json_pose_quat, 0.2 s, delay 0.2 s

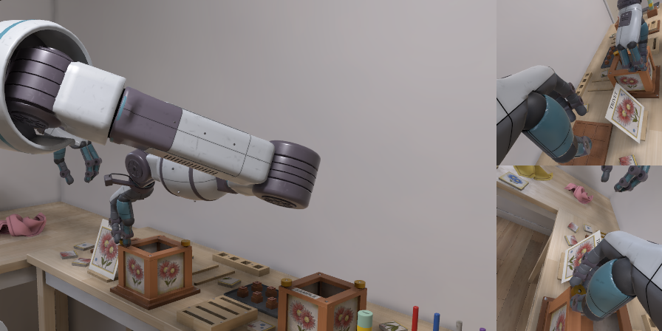R 456 -9 152, 0 1 -100, 52 85 1, 12, tips 20 42 153, 34 74 155, 9 75 155. L 569 255 266, 7 -16 -98, -41 89 -17, 36, tips 22 -30 153, 34 -87 155, 9 -86 154. Base. Camera -804 -1088 652, 86 48 -18, 49 -87 2
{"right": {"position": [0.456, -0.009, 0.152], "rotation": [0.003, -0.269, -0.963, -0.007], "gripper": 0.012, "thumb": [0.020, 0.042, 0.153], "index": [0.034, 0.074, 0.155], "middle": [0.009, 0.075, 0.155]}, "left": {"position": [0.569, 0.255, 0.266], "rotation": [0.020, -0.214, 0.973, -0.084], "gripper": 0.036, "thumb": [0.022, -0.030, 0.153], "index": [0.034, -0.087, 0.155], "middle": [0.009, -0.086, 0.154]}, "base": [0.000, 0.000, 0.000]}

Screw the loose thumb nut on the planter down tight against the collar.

{"right": {"position": [0.455, -0.009, 0.153], "rotation": [-0.005, -0.296, -0.955, -0.009], "gripper": 0.000, "thumb": [0.024, 0.060, 0.147], "index": [0.032, 0.062, 0.151], "middle": [0.008, 0.066, 0.151]}, "left": {"position": [0.569, 0.255, 0.265], "index": [0.034, -0.086, 0.155]}}
